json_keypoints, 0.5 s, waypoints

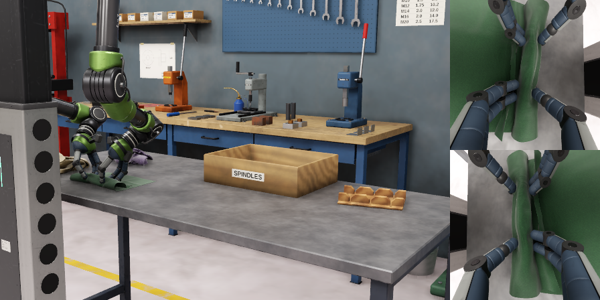R 186 -43 25, -19 42 -89, 98 0 -21, 21, tips 0 -20 146, 12 17 146, -12 20 146. L 189 58 26, -19 -42 -89, -98 0 21, 21, tips 0 19 145, 12 -18 146, -12 -20 146. Base. Camera -1076 -1496 458, 79 59 -17, 60 -80 0
{"right": {"points": [208.7, -93.8, 131.7, 165.8, -43.2, 29.6, 205.9, -43.1, 21.1], "thumb": [0.0, -19.6, 145.5], "index": [11.5, 17.4, 145.8], "middle": [-11.5, 19.7, 146.2]}, "left": {"points": [211.8, 108.5, 132.2, 169.3, 57.9, 30.0, 209.2, 58.0, 21.4], "thumb": [0.0, 19.0, 144.9], "index": [11.5, -18.0, 146.4], "middle": [-11.5, -19.8, 146.5]}, "base": [0.0, 0.0, 0.000]}

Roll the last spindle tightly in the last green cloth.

{"right": {"points": [206.4, -93.7, 131.7, 166.0, -43.4, 28.6, 204.5, -43.3, 21.0], "thumb": [0.0, -17.8, 145.0], "index": [11.5, 17.7, 146.0], "middle": [-11.5, 18.9, 146.3]}, "left": {"points": [205.9, 107.7, 145.2, 166.2, 58.2, 40.4, 214.8, 56.6, 34.2], "thumb": [0.0, 23.7, 145.1], "index": [11.5, -22.2, 146.4], "middle": [-11.5, -22.8, 146.5]}, "base": [0.1, 0.1, 0.000]}
